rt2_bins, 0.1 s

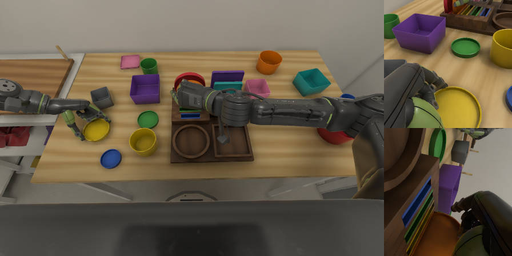R 468 3 76, 86 2 -52, -3 100 0, 72, tips 15 -12 123, 15 106 124, 6 44 74, -10 41 66, -22 39 59. L 366 323 19, -39 -38 -84, -69 73 -1, 55, tips 15 1 125, 15 -93 126, 6 -44 71, -10 -40 63, -21 -39 57. Base. Head -1 61. Camera 88 1 509, 49 -1 -87, -1 -100 0

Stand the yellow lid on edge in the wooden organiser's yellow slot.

0 123 123 138 129 137 116 62 128 128 128 128 128 128 128 128 128 128 128 128 128 128 128 130 117 136 133 115 122 148 128 128 128 128 128 128 128 128 128 128 128 128 128 128 128 128 128 128 128 128
